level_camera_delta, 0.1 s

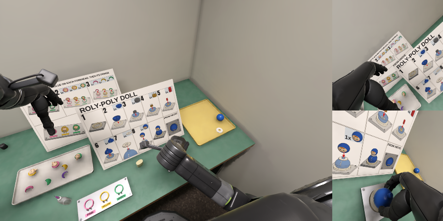R 35 618 309, 0 100 0, 31 0 95, 44, tips 15 16 124, 24 75 126, 7 76 126, -10 43 56, -22 42 51. L -327 332 285, 0 100 0, 32 0 -95, 96, tips 15 12 123, 21 -106 124, 4 -106 125, -13 -107 122, -28 -104 102. Base. Camera 674, 0 74 68, 100 0 0

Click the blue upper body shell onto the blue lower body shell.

R500511499500500500485t502524495i499488497m500487497r500500500l501499500 L500500499 B500500500
